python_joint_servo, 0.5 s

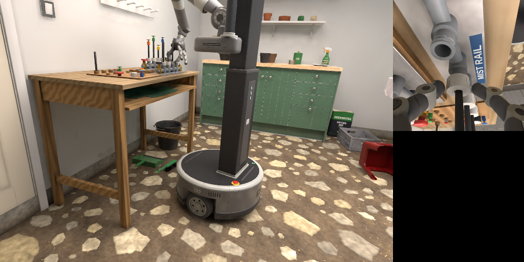R joints -11 53 -53 108 37 95 81, 513 -121 930, 0 50 -87, -100 8 4, 42, tips 0 -34 175, 30 107 170, 0 32 178, -30 110 168. Torso joints 802. Base. Camera -606 1357 999, 48 -81 -32, -85 -52 5
arm.servo_j([-0.191, 0.918, -0.930, 1.887, 0.645, 1.651, 1.415])
arm.gripper.move(0.042)
arm.move_thumb(0.000, -0.034, 0.175)
arm.move_index(0.030, 0.107, 0.170)
arm.move_middle(0.000, 0.032, 0.178)
arm.move_ring(-0.030, 0.110, 0.168)
torso.move(0.802)
base.move(0.000, 0.000, 0.000)

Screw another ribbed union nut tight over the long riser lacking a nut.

arm.servo_j([-0.154, 0.954, -0.747, 1.599, 0.171, 1.719, 1.013])
arm.move_thumb(0.000, -0.033, 0.175)
arm.move_index(0.030, 0.124, 0.157)
arm.move_middle(0.000, 0.031, 0.178)
arm.move_ring(-0.030, 0.124, 0.158)
